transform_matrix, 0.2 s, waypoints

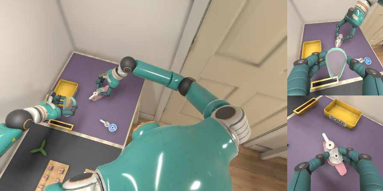R 511 77 44, 16 58 -80, 99 -9 13, 26, tips 0 -22 145, 12 15 145, -12 27 147. L 429 234 159, 42 -54 -73, -79 -61 0, 44, tips 0 34 145, 12 -27 146, -12 -27 146. Base. Camera 1 140 917, 40 -26 -88, -42 -91 7
right matrix: -0.010 0.987 0.157 0.511 0.807 -0.085 0.584 0.077 0.590 0.133 -0.796 0.044; gripper: 0.026; thumb: 0.000 -0.022 0.145; index: 0.012 0.015 0.145; middle: -0.012 0.027 0.147
left matrix: 0.444 -0.793 0.417 0.429 -0.576 -0.609 -0.545 0.234 0.686 0.002 -0.728 0.159; gripper: 0.044; thumb: 0.000 0.034 0.145; index: 0.012 -0.027 0.146; middle: -0.012 -0.027 0.146
base: 0.000 0.000 0.000

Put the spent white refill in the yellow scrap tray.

right matrix: -0.010 0.988 0.157 0.511 0.807 -0.084 0.584 0.077 0.590 0.132 -0.796 0.062; gripper: 0.011; thumb: 0.000 -0.015 0.142; middle: -0.012 0.014 0.144
left matrix: 0.444 -0.793 0.417 0.429 -0.576 -0.609 -0.544 0.234 0.686 0.002 -0.728 0.159; gripper: 0.029; thumb: 0.000 -0.002 0.131; index: 0.012 0.003 0.135; middle: -0.012 0.004 0.134
